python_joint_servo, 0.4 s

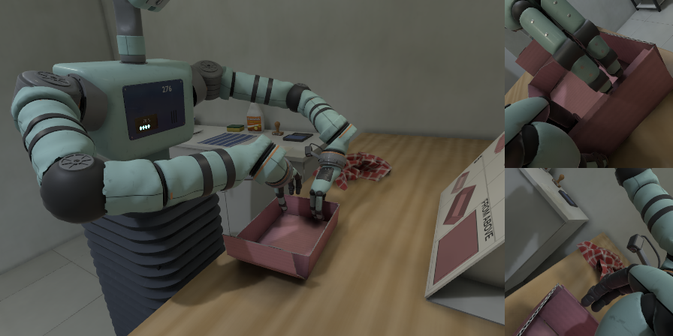R joints 71 37 -69 94 113 -48 -26, 447 64 62, -2 26 -97, -6 96 26, 47, tips 13 11 105, 18 67 105, 3 73 106. L joints 68 50 -68 88 119 -60 -32, 509 102 18, 0 0 -100, -5 100 0, 4, tips 13 -34 104, 18 -50 105, 4 -51 104. Torso joints 230. Base. Camera 746 -498 376, -54 77 -34, 83 55 -8
right.servo_j([1.243, 0.638, -1.198, 1.642, 1.964, -0.829, -0.447])
right.gripper.move(0.047)
right.move_thumb(0.013, 0.011, 0.105)
right.move_index(0.018, 0.067, 0.105)
right.move_middle(0.003, 0.073, 0.106)
left.servo_j([1.189, 0.879, -1.194, 1.533, 2.075, -1.047, -0.554])
left.gripper.move(0.004)
left.move_thumb(0.013, -0.034, 0.104)
left.move_index(0.018, -0.050, 0.105)
left.move_middle(0.004, -0.051, 0.104)
torso.move(0.230)
base.move(0.000, 0.000, 0.000)

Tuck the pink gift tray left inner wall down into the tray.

right.servo_j([1.251, 0.635, -1.209, 1.639, 1.952, -0.832, -0.432])
right.gripper.move(0.043)
right.move_thumb(0.013, 0.011, 0.104)
right.move_index(0.018, 0.068, 0.105)
right.move_middle(0.003, 0.068, 0.105)
left.servo_j([1.189, 0.879, -1.194, 1.532, 2.075, -1.048, -0.555])
left.gripper.move(0.000)
left.move_thumb(0.014, -0.038, 0.103)
left.move_index(0.017, -0.047, 0.104)
